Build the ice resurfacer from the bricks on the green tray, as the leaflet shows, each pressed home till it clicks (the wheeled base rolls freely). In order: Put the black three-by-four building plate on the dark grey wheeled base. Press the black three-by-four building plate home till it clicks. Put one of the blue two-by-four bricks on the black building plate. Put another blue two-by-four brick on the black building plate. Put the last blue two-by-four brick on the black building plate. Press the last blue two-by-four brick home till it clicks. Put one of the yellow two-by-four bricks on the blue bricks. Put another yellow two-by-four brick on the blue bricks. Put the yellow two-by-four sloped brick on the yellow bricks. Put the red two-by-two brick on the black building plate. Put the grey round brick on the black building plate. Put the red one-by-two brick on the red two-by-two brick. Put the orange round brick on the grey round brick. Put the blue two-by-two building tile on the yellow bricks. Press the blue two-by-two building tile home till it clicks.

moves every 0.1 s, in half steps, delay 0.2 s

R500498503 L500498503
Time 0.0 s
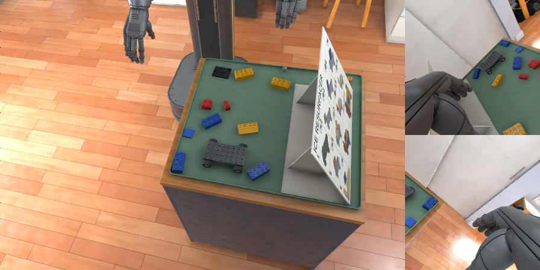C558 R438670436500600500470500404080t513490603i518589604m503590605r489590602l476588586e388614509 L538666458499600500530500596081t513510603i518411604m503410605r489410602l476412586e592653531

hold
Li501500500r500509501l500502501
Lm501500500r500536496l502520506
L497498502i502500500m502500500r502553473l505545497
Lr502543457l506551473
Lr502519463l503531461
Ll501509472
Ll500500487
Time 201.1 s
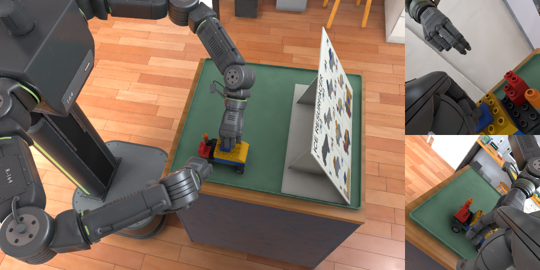C558 R469701344501600501527499596041t512513605i520567605m505567605r492533555l482533550e396651295 L493715378495598481526520595000t517463567i514459605m505463563r491466555l481468550e465659468

R428442483t501482498i500517499m500517500 L492424506508500497500
R446452487 L487402510513500497500
R465466492t500494499 L475390523518500496500
R479480496m500502500 L457390536519500495500e494400535
R490490500 L443412550519500495500
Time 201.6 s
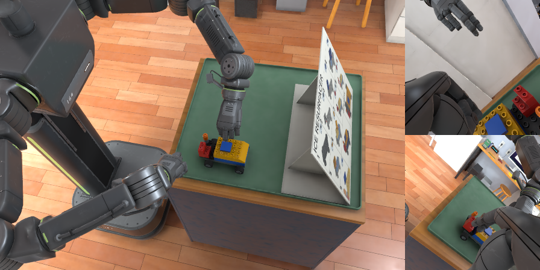C558 R456690341501600500527500596080t513490603i520589604m505589605r492533555l482533550e383647290 L491700379497599486526514596000t517463567i515462604m505463563r491466555l481468550e466648471

L435442559518500496500
L438472557516500498500
L449492548512500499500
L465502533510500500500
L479504519
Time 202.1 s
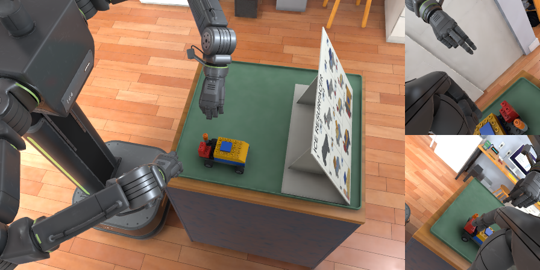C558 R455689341500600500527500596080t512489603i520589604m505590605r492533555l482533550e382647290 L481689389500600498526502597000t517463567i515462604m505463563r491466555l481468550e464634481

hold
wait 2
Li500498501
Lt500500503i499495502m500500501
Lt499503517i499482504m500499511r500501505l500500502
Lt497518533i500468503m499489529r499498524l501501515
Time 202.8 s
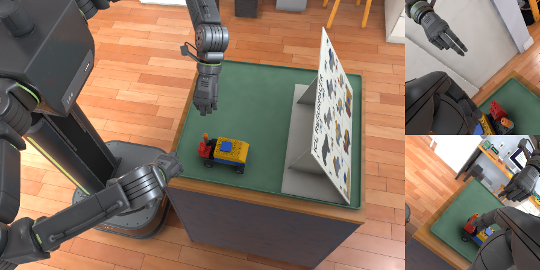C558 R455689341500600500527500596080t512489603i520589604m505590605r492533555l482533550e382647290 L478689392500600500526500597000t517463567i515460604m505463563r491466555l481468550e463633483

Lt496538532i502461499m498463538r498474543l499489534
Lt497541519i504466497m499455529r499450539l495460537
Lt498530504m500462513r499452521l495445519
Lt499515498i502489497m500479501r499473505l497461502
Lm500490499r500486498l499481494
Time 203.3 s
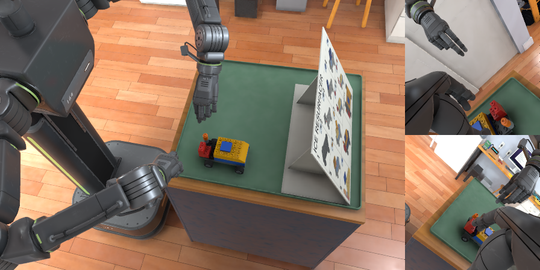C558 R455689341500600500527500596080t512489603i520589604m505590605r492533555l482533550e382647290 L478689392500600500526500597067t513501605i516418606m503425605r490432603l478444591e463633483

Lt500503499l500493496
hold
Ll500498499
hold
hold
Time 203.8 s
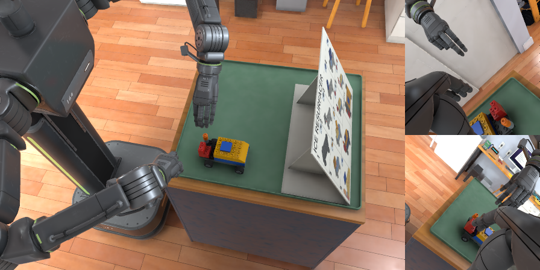C558 R455689341500600500527500596080t512489603i520589604m505590605r492533555l482533550e382647290 L478689392500600500526500597081t513510603i518412605m503410605r490411602l476413586e463633483

hold
hold
hold
hold
hold
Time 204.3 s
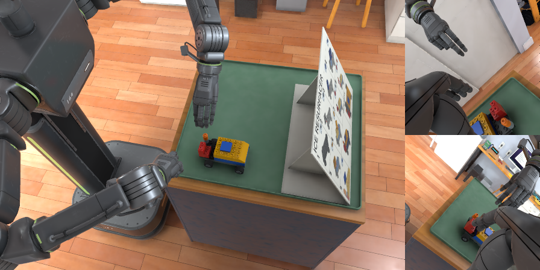C558 R455689341500600500527500596080t512489603i520589604m505590605r492533555l482533550e382647290 L478689392500600500526500597081t513510603i518412605m503410605r490410602l476412586e463633483

hold
hold
hold
hold
hold
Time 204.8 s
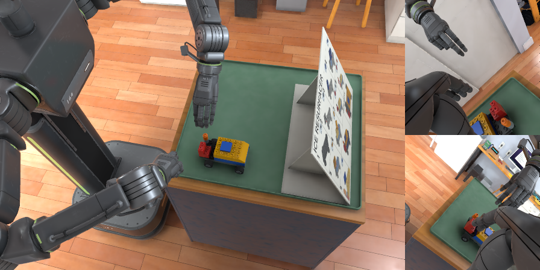C558 R455689341500600500527500596080t512489603i520589604m505590605r492533555l482533550e382647290 L478689392500600500526500597081t513510603i518412605m503410605r490410602l476412586e463633483

done
